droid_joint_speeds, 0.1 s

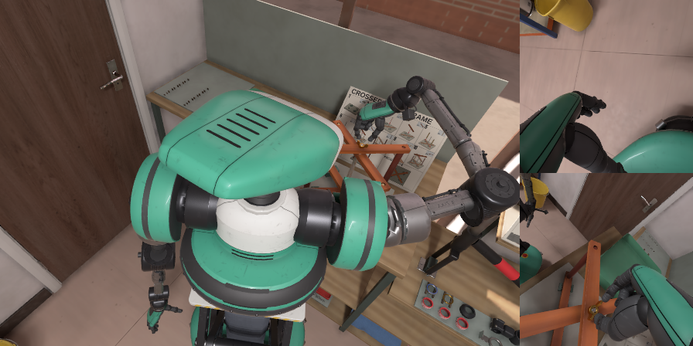R joints 112 74 -98 99 122 -80 -53, 434 -299 1171, -1 -9 -100, 22 97 -9, 10, tips 15 29 124, 15 65 125, 6 44 74, -10 40 66, -21 39 59. L joints -4 9 19 11 2 -17 91, -5 332 445, 5 -47 -88, 40 -80 45, 96, tips 15 12 123, 21 -106 124, 4 -106 125, -13 -107 122, -28 -104 102. Torso joints 355. Base. Camera -362 -20 1829, 66 4 -75, 13 -99 6

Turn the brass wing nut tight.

[0.03, -0.52, -0.17, -0.59, 0.38, -0.82, -1.62, 0.90, 0.000, 0.000, 0.000, 0.000, 0.000, 0.000, 0.000, 0.000, 0.000, 0.000, 0.000, 0.000, 0.000, 0.000, 0.000, 0.00, 0.00, 0.00, 0.00, 0.00, 0.00, 0.00, 0.00, 0.000, 0.000, 0.000, 0.000, 0.000, 0.000, 0.000, 0.000, 0.000, 0.000, 0.000, 0.000, 0.000, 0.000, 0.000, 0.000, 0.000, 0.000, 0.00]
